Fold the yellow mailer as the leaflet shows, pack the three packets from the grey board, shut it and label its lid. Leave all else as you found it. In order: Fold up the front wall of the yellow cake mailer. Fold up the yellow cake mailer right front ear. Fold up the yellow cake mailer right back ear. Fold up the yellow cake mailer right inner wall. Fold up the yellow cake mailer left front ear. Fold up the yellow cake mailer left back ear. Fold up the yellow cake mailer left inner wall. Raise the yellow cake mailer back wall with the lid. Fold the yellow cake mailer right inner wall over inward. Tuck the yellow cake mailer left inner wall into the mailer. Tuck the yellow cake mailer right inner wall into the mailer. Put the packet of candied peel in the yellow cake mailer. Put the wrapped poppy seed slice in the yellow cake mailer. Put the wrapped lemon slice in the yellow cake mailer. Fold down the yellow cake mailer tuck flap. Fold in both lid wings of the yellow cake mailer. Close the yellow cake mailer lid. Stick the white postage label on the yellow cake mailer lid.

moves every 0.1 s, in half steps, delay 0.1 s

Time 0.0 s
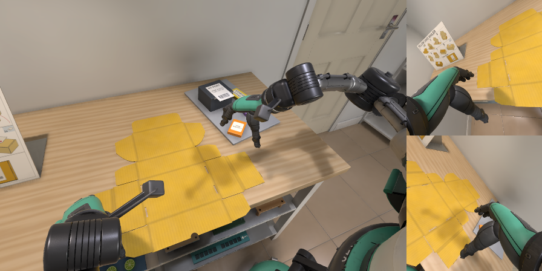C546 R529603355499600500429499571096t515488623i521606624m504606625r487607622l472604602e619580376 L454614292500600500571500429096t515512623i521394624m504394625r488393622l472396602e479613204

hold
R502492499e495508498 L500492500
R501476497e487516495 L502476499e504480500
R501460497501500502500e485512489 L501458497501500502500e506462499
R501452497e483506485 L501450497e506456499
R502454499e482504484 L502454499e507456501
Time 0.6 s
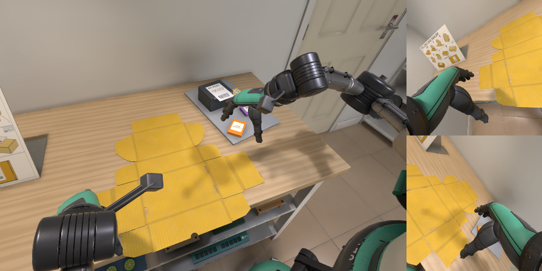C546 R529596355498600501429498571096t515488623i521606624m504606625r487607622l472604602e616582375 L453607291499600501571501429096t515512623i521394624m504394625r487393622l472396602e479609204

R498466501e484504483 L501466502e509462501
R496482502499500498500e484516483 L499484503499500498500e508476499
R498498501e486524487 Le504492500
Re491518495
hold
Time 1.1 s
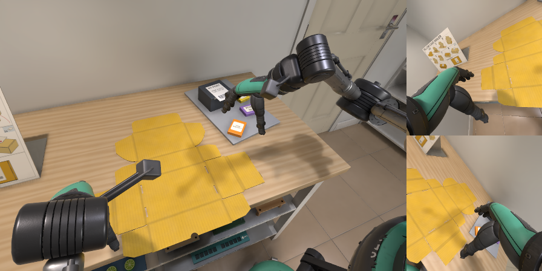C546 R529591355499600500429500571096t515488623i521606624m504606625r487607622l472604602e612585371 L454601291500600500571500429096t515512623i521394624m504394625r488393622l472396602e481601204

hold
hold
hold
R500498500 Li498500500m500512501r500507501l500501501
Li496500500m500543488r500533498l501518507
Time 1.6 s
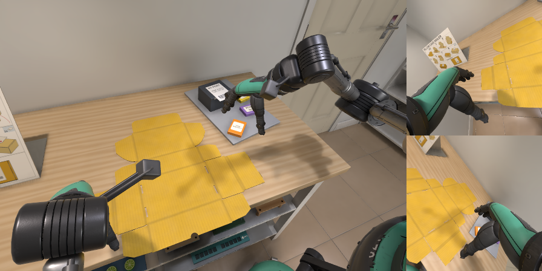C546 R529590355499600500429499571096t515488623i521606624m504606625r487607622l472604602e612586371 L454601292500600500571500429096t515512623i521394624m504394625r488393622l472396602e481601205

Li495500500m501559464r501562474l505549500
Lm502546454r502556453l507563475
Li498500500m502522464r501532449l505545454
Lm501505484r500508469l501518458
Lm501502493r501501488l500501480
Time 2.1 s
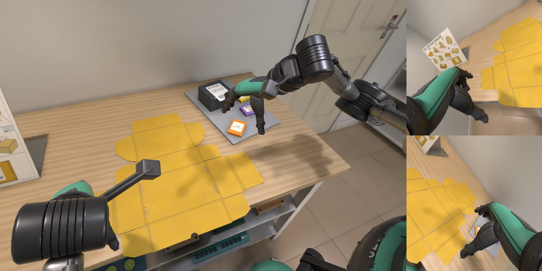C546 R529590355499600500429499571096t515488623i521606624m504606625r487607622l472604602e612586371 L454601292500600500571500429072t515512623i516396624m506456580r489459574l478462573e481601205

Lm500500495r501500496l501500496
Rm500499500 Ll501500498
Ri498500500m500488501r500494501l500499500
Ri496500500m500457488r500467498l502482507
Ri495500500m502442464r502438474l505451500 Ll500500498
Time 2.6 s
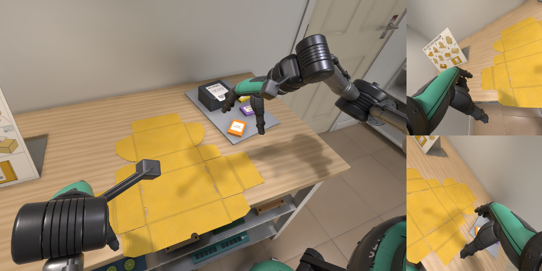C546 R529590355499600500429499571096t515488623i520606624m504600626r487603622l472603603e612586371 L454601292500600500571500429072t515512623i516395624m506456574r490459567l479461561e481601205

Ri496500500m502454454r502443453l507437475
Rm502478464r503467451l505454453
Rr502492470l503481460
Rm500498493r500499490l500499479
Rm500500495l501500496
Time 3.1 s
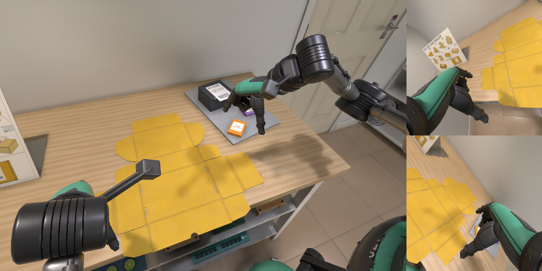C546 R529590355499600500429499571071t515488623i515605624m506544579r490540571l478538565e612586371 L454601292500600500571500429072t515512623i516395624m506456574r491459567l478461560e481601205

R501504497t500505501i500490501r500501496l501501496 L505502507500508500500t500495501i500504501
R501514491t500510501i500485501e510490504 L514506522500522500500t500490501i499510501
R500524485501500502500t500511501i500484497e515484505 L523510538498534501500t500489501i500511501
R500530480503500501500t500511500i500487489r500500499e518486506 L529512548498544501500t500494500i500507500
R501536476t500511495i501487483e512492503 L532512554500548500500t500495500i500505500
